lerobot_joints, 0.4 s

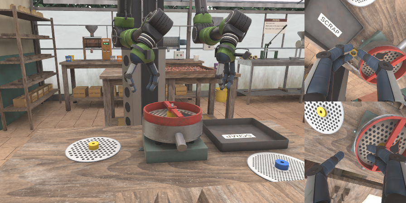R joints 8 -15 119 -41 -98 -101, 353 -331 1032, 0 -1 -100, 7 100 -1, 50, tips 0 -34 146, 12 33 147, -12 33 147. L joints -28 14 86 30 -77 128, 508 -68 1033, -1 2 -100, 17 -98 -2, 7, tips 0 12 145, 12 -13 146, -12 -12 146. Torso joints 843. Base. Camera 1016 -774 1189, -78 57 -26, 59 81 0
{"right_j1.pos": 7.6, "right_j2.pos": -15.3, "right_j3.pos": 118.5, "right_j4.pos": -40.9, "right_j5.pos": -97.7, "right_j6.pos": -101.3, "right_grip.pos": 39, "right_thumb_x.pos": 0.0, "right_thumb_y.pos": -33.7, "right_thumb_z.pos": 145.6, "right_index_x.pos": 11.5, "right_index_y.pos": 33.0, "right_index_z.pos": 146.6, "right_middle_x.pos": -11.5, "right_middle_y.pos": 33.0, "right_middle_z.pos": 146.8, "left_j1.pos": -28.2, "left_j2.pos": 14.4, "left_j3.pos": 86.4, "left_j4.pos": 30.4, "left_j5.pos": -76.7, "left_j6.pos": 127.6, "left_grip.pos": 5, "left_thumb_x.pos": 0.0, "left_thumb_y.pos": 11.6, "left_thumb_z.pos": 145.0, "left_index_x.pos": 11.5, "left_index_y.pos": -12.9, "left_index_z.pos": 146.0, "left_middle_x.pos": -11.5, "left_middle_y.pos": -11.6, "left_middle_z.pos": 145.7, "t1.pos": 843.0, "forward.pos": 0.0, "left.pos": 0.0, "turn_left.pos": 0.0}

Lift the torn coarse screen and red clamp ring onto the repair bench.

{"right_j1.pos": -10.1, "right_j2.pos": -7.6, "right_j3.pos": 106.8, "right_j4.pos": -40.5, "right_j5.pos": -107.0, "right_j6.pos": -84.0, "right_grip.pos": 39, "right_thumb_x.pos": 0.0, "right_thumb_y.pos": -33.6, "right_thumb_z.pos": 145.4, "right_index_x.pos": 11.5, "right_index_y.pos": 32.3, "right_index_z.pos": 146.4, "right_middle_x.pos": -11.5, "right_middle_y.pos": 32.2, "right_middle_z.pos": 146.6, "left_j1.pos": -16.3, "left_j2.pos": 14.2, "left_j3.pos": 86.5, "left_j4.pos": 27.6, "left_j5.pos": -71.7, "left_j6.pos": 135.1, "left_grip.pos": 0, "left_thumb_x.pos": 0.0, "left_thumb_y.pos": 4.3, "left_thumb_z.pos": 142.3, "left_index_x.pos": 11.5, "left_index_y.pos": -7.1, "left_index_z.pos": 144.3, "left_middle_x.pos": -11.5, "left_middle_y.pos": -6.4, "left_middle_z.pos": 143.9, "t1.pos": 843.0, "forward.pos": 0.0, "left.pos": 0.0, "turn_left.pos": 0.0}
